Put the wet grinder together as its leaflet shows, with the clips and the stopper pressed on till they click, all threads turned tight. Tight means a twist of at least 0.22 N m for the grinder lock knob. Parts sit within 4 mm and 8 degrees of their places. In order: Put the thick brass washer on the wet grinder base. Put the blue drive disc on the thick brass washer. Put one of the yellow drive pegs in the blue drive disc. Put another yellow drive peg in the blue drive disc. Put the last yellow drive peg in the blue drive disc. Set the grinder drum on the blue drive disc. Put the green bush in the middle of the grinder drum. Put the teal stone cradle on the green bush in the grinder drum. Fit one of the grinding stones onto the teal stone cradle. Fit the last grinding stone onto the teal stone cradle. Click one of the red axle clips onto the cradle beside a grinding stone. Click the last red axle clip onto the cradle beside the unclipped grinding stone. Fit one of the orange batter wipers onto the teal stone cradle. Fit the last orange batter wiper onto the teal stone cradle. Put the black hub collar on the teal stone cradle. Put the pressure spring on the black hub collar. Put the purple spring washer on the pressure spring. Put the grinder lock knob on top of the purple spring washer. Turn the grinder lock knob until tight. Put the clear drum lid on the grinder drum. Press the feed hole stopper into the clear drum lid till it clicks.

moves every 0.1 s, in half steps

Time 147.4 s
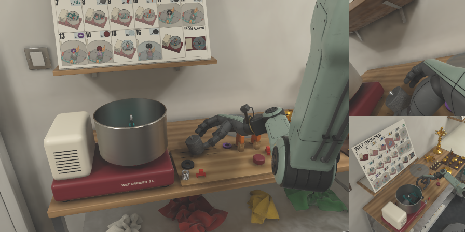C525 R523618460418555488485499599070t519511649i531600650m509601650r487548579e559572355

R497498498
hold
R498500499500500500500
hold
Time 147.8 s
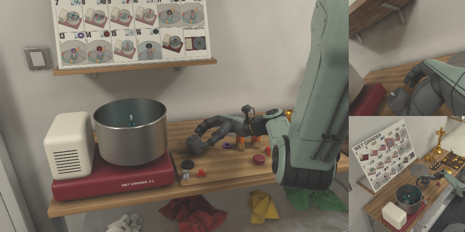C525 R523618460416553488486500599070t519511649i531600650m509601650r487548579e559572356

R499502502
R491510499
R483520497
R479522497
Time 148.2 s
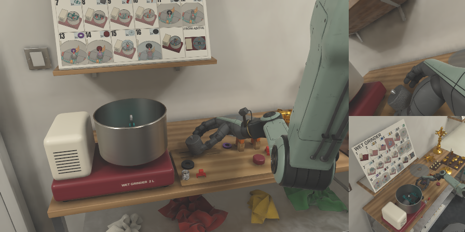C525 R520621460416553488485500599070t519511649i531600650m509601650r487548579e559572356

R480518498
R482516499
R485512498
R491506499
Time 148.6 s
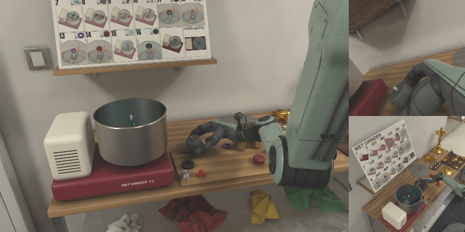C525 R517624460416553488485500599070t519511649i531600650m509601650r487548579e558572356

R497502498
hold
Rt500501500i500498500m500498500
Rt500504500i500495500m500495500
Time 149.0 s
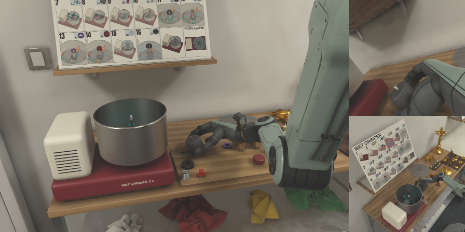C525 R517624459416553488486499599069t519511649i531599650m508600650r487548579e557572356

Ri500495500
Rt500504500i500495500m500495500
Rt500504500i500495500m500495500
Rt500504500i500495500m500495500
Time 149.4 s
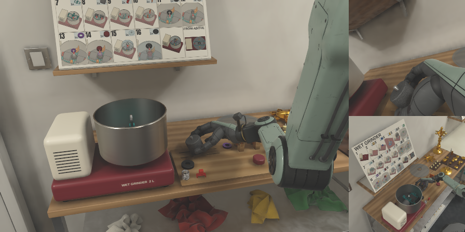C525 R517624459416553488486499599057t520517649i531593650m508593650r487548579e557572356

Rt500504500i500495500m500495500
Rt500499500i500501500m499500500
Rt501511499i499495500m500495499r500500499
Rt502523496i499489498m499490497r500500497
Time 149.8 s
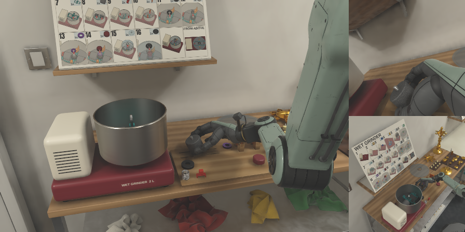C525 R517624459416553488486499599053t520519649i531591650m508591650r487548579e557572356

Rt502532493i499484497m500484495r500500496
hold
Rt502532493i498482497m500483496r500500497
Rr500500497
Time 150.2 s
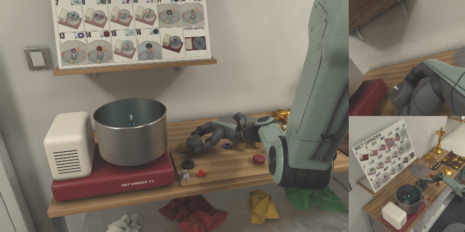C525 R517624459416553488486500599051t519520649i531590650m509591650r487548574e557572356

Rm499483495r500500497
Rr500501497
hold
Rt503533492r500501497
hold
R498496499r500501498
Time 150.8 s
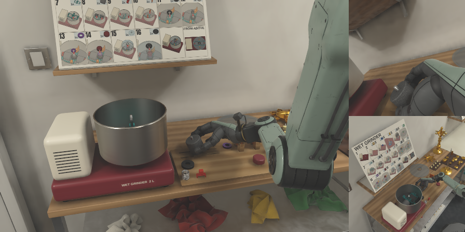C525 R517624459416553488486500599051t519520649i530590650m508590650r487550569e557572356

R498480499
R498460499r500502499
R497440498501500494500
R493426496501500487500
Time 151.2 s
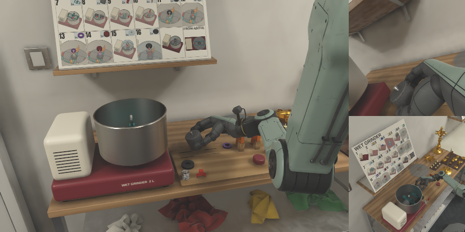C525 R516616459417555488486500599051t519520649i530590650m508590650r487552568e557573353

R487420495502498480500
R482420491504498477500
R476418490505498473500
R470412487505498468500
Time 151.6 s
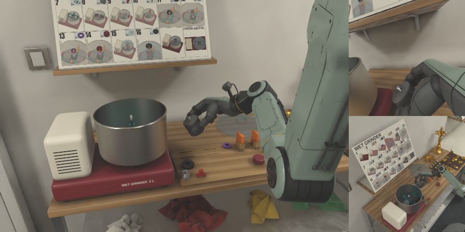C525 R513600457429570489485500599050t519520649i530589650m508590650r487552568e554573349

R466406487506498466500
R461408488508496467500
R454408487508494467500
R450410486508494467500
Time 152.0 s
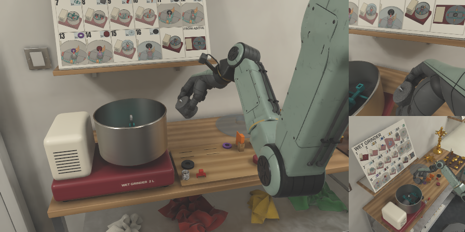C525 R505580454450586492483499599049t519521649i530588650m508590650r487552568e551573353

R448416485508494467500
R445424483508494467500
R442440480508496467500
R443460475509498466500
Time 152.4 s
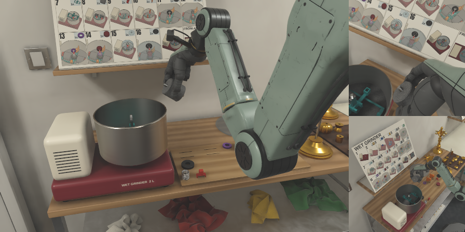C525 R494565451474596497480497598049t519520649i530588650m508590650r487552568e541569363

R444482473509498466500
R443498471508500467500
R443516466508502467500
R446530465507504469500
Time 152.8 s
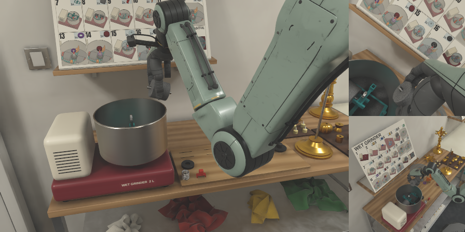C525 R482565444500600504479496598049t519520649i530588650m508590650r487552568e530567363

R453534470505504473500
R465530477503502479500
R480518486503502488500
R494506494
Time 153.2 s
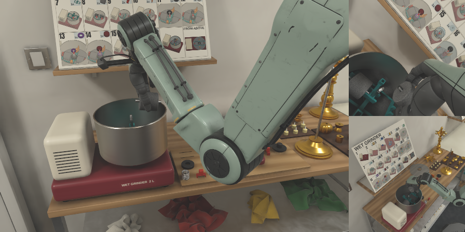C525 R475572439516598507482496598049t520520649i530588650m508590650r487552568e525567358

hold
hold
R500498500
R497504498501498494500
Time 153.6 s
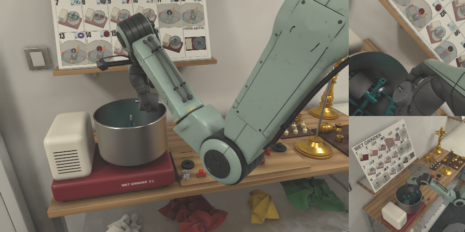C525 R475572439516598507482496598049t520520649i530588650m508590650r487552568e525567358

R495510497503498488500
R494512499502500485500
R494512499503500483500
R492516498502498485500
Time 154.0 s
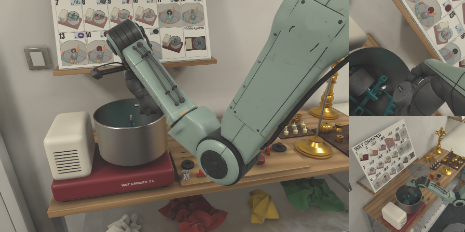C525 R474575439527596509481496598049t520520649i530588650m508590650r487552568e523567357

R495520497503498488500
R498532499
R501544498501500498500
R501546498
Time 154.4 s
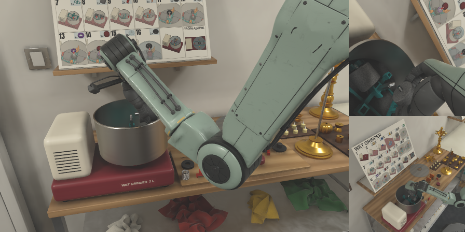C525 R474583439533594510480497598049t520520649i530588650m508590650r487552568e524568355

R500536500
R500520500
hold
hold
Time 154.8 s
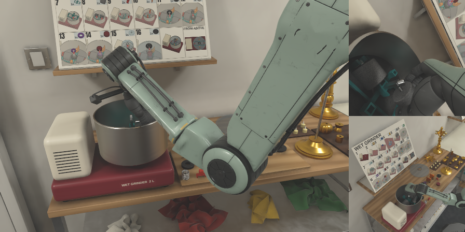C525 R474588439532594510480497598049t520520649i530588650m508590650r487552568e526569354

hold
Rt501532493m499484496
hold
R501496498
hold
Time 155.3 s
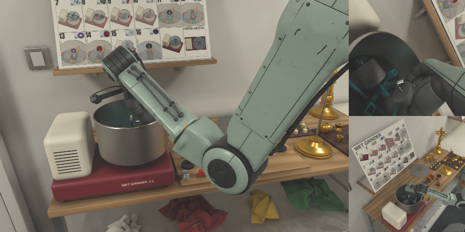C525 R474588439532594510480497598049t520520649i530588650m508590650r487552568e526569354

hold
hold
R500508500
R500518500
R500522500
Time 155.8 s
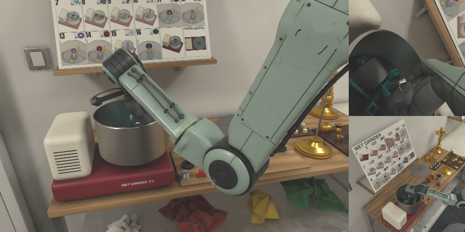C525 R474590439532594510480497598049t520520649i530588650m508590650r487552568e526569353

R500524500
R500524500
R501524498
R498522499
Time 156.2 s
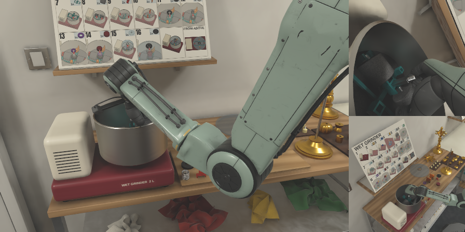C525 R474596439533594510480497598049t520520649i530588650m508590650r487552568e528570352

R498520499
R501510498
hold
hold
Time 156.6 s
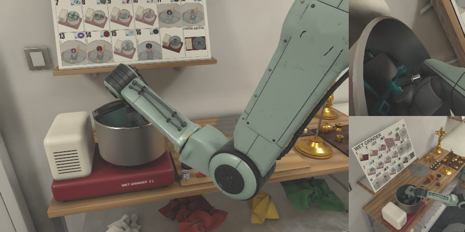C525 R474598439532594511480496598049t519520649i530588650m508590650r487552568e528570351

hold
hold
hold
hold
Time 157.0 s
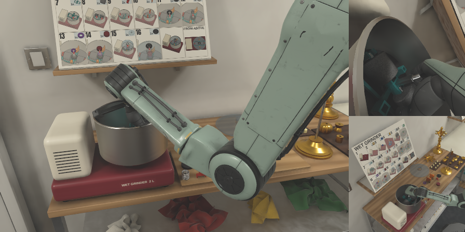C525 R474598439532594511480496598049t519520649i530588650m508590650r487552568e528570351

R501504498
Rt501524495i500489498m500488497
R501502498t500508499i500496499m500496499
Rt500499500i500501500m499500500
Rm500501500
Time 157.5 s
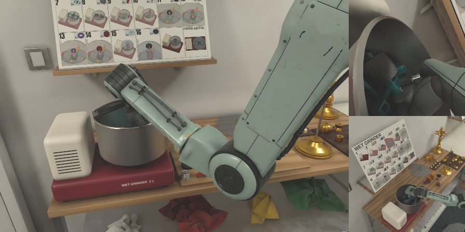C525 R474598439532594511480496598053t519518649i530589650m508591650r487552568e528570351

Ri500501500
Rt499500500i500501500m500501500
R502502501t500498500i500503500m500503500
Rt500495499i500508500m500507499r500499503
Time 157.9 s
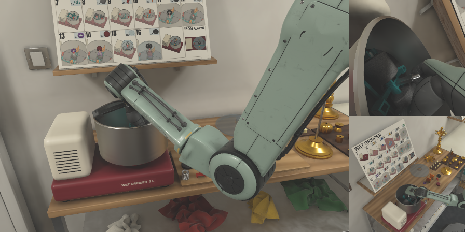C525 R474598439532594511480496598057t519516649i530591650m508594650r487552568e528570351

Rt500494499i501511500r500499506
Rt500497500i501511500m500504500r500499506
Ri501503500r500499506
Rt501502500i500498500r500498505
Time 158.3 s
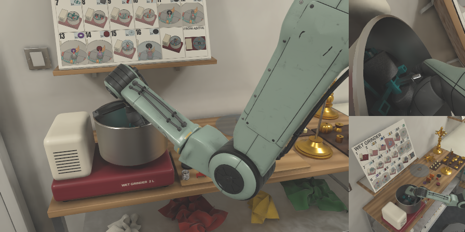C525 R474598439532594510480496598069t519512649i531601650m508599650r487550576e528570351

R500494500r500498505
R500476500
R500454500i500499500
R500440500
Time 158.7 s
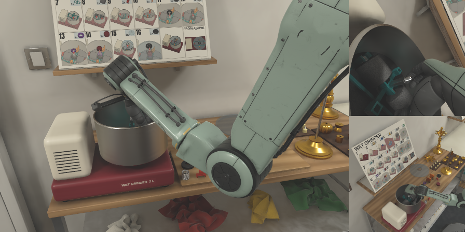C525 R474591439532594510479496598066t520514648i531599650m508599650r487548580e527569352

R504432500
R517420503499502502500
R531412507
R549422511497504505500
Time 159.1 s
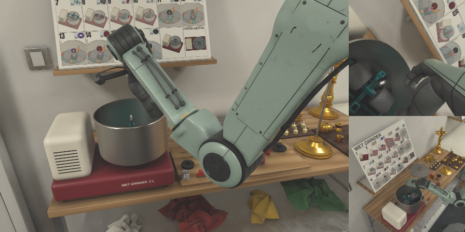C525 R479574440531595510481496598066t520514648i531599650m508599650r487548580e524567357

R566442514496506507500
R578476514498506508500
R581514513497506510500
R569550509498506508500
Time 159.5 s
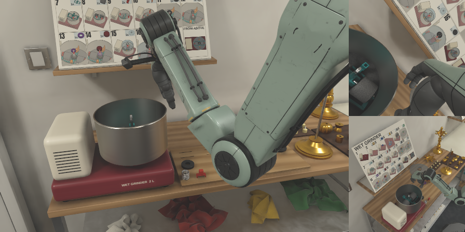C525 R495572443524597506485498599066t520514648i531599650m508599650r487548580e531569358

R552570506499506506500
R534566502500504504500
R519550500
R507526500
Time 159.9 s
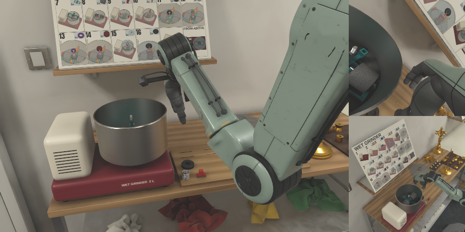C525 R502585443521598505488498599066t520514648i531599650m508599650r487548580e539572350

hold
R500500500
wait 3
Rt500499501i500501501m500499500
Rt500493501i498508501m499486495
Rt500484501i494517501m498465476
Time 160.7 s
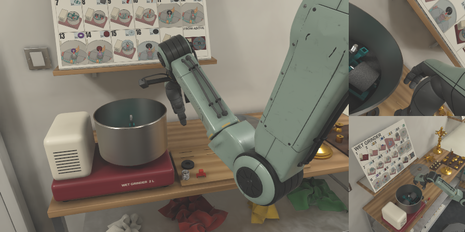C525 R502585443521598505488498599067t520512649i530601651m508595649r487548580e540572350

Rt500478499i493522498m499459455
Rt500481498i493517497m501472450
Ri494509497
Rm501497486
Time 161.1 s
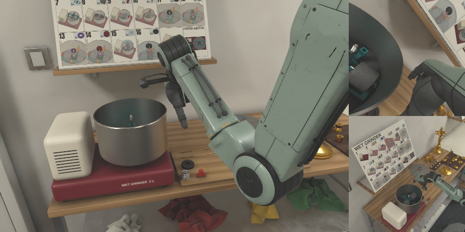C525 R502585443521598505488498599082t520488648i521624649m507553595r487548580e540572350

Rm501499495
hold
hold
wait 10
R504502500t500503501i500498501
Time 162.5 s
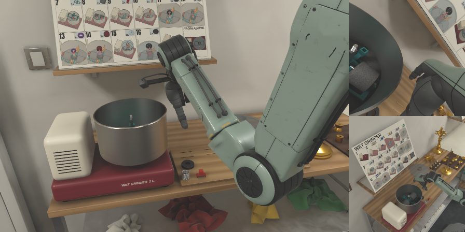C525 R502585443521598505488498599082t520487647i519625648m508552590r487548580e540572350

R525506501500502504500t500508501i500489502
R550510502498504508500t500511501i500486502
R571514503498506508500t500512500i500486501
R580514503499506509500t500511500i500489500
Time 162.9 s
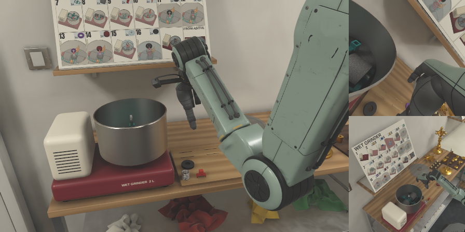C525 R512587444517598503490498600064t520499649i519611650m508552590r487548580e544574347

R584518504499506509500t500511500i500490500
R583516505498506508500t500511500i500490500
R581516504498506508500t500511500i500489500
R582516507500508507500t500511500i500489500
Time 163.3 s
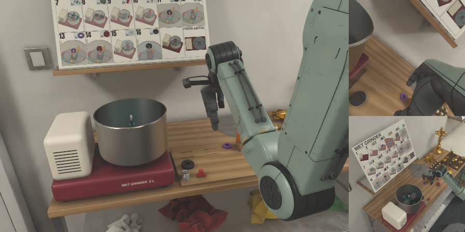C525 R530591445510600501495499600043t520513649i519597650m508552590r487548580e550575341

R582514507500508507500t500510500i500489500
R582514507499506506500t500509500i501489500
R582516507500506504500t500509500i501489500
R581518509501506505500t500510500
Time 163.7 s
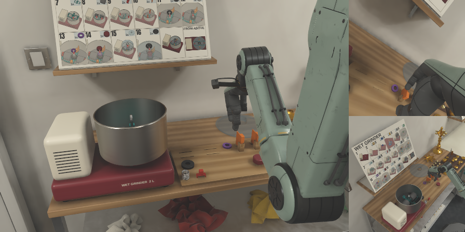C525 R548594446504600500500500600024t520524649i520583650m508552590r487548580e553575339

R581520509500506507500t500510500i500495500
R581522509500506507500t500502499i500496499
R579528512500506507500t501511497i502485496m500500497r500500498
R575534515499508509500t500501500i500498500m500501500r499500500
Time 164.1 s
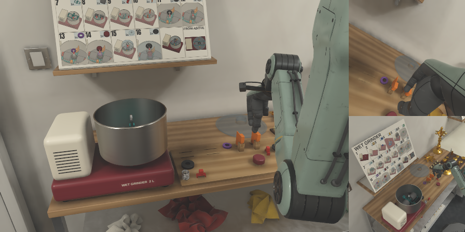C525 R566599449497600500504500600011t520533648i521574649m508552589r487548579e555575340

R571540514499508509500t500501501m500500501r500500501
R567546517501506510500t500500501i500502501m500500501r500500501
R560552520500506512500t501514496i502487496m500500497r500500497
R553556520500506512500t500502500i500499500m499500500r501500500
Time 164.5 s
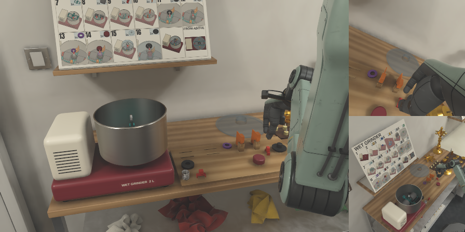C525 R581610452488599500509501600004t520539648i522571649m508552588r486548579e559574344

R540552519502506508500t499497501i499506502r500500501
R526542515501504505500m500500502
R512522507501502503500
R502506501502502501500
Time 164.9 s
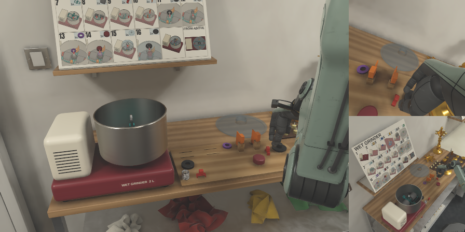C525 R587619456482598500512502599009t519536649i521576650m508553589r486548580e561573348

R498500499
hold
R498502499
R487516502
